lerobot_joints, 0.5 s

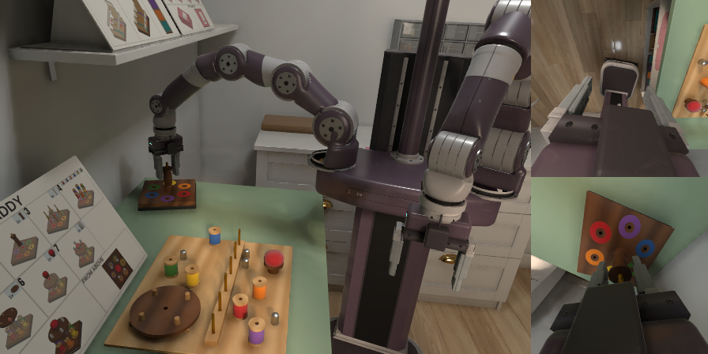R joints 89 51 15 62 1 52 -150, 71 -708 871, 1 0 -100, 87 -49 1, 46. L joints -21 17 20 102 0 41 21, 410 55 955, 0 0 -100, 0 -100 0, 94. Torso joints 682. Base. Camera 1037 -24 1377, -86 -31 -41, -36 93 4
{"right_j1.pos": 89.1, "right_j2.pos": 51.4, "right_j3.pos": 14.8, "right_j4.pos": 62.1, "right_j5.pos": 0.9, "right_j6.pos": 51.7, "right_j7.pos": -150.1, "right_grip.pos": 49, "left_j1.pos": -20.7, "left_j2.pos": 17.3, "left_j3.pos": 20.0, "left_j4.pos": 102.1, "left_j5.pos": 0.1, "left_j6.pos": 40.7, "left_j7.pos": 20.6, "left_grip.pos": 100, "t1.pos": 681.9, "forward.pos": 0.0, "left.pos": 0.0, "turn_left.pos": 0.0}

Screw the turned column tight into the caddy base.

{"right_j1.pos": 88.9, "right_j2.pos": 51.4, "right_j3.pos": 14.9, "right_j4.pos": 62.0, "right_j5.pos": 0.3, "right_j6.pos": 51.7, "right_j7.pos": -166.3, "right_grip.pos": 6, "left_j1.pos": -20.7, "left_j2.pos": 17.3, "left_j3.pos": 20.0, "left_j4.pos": 102.1, "left_j5.pos": 0.1, "left_j6.pos": 40.7, "left_j7.pos": 20.6, "left_grip.pos": 100, "t1.pos": 681.9, "forward.pos": 0.0, "left.pos": 0.0, "turn_left.pos": 0.0}
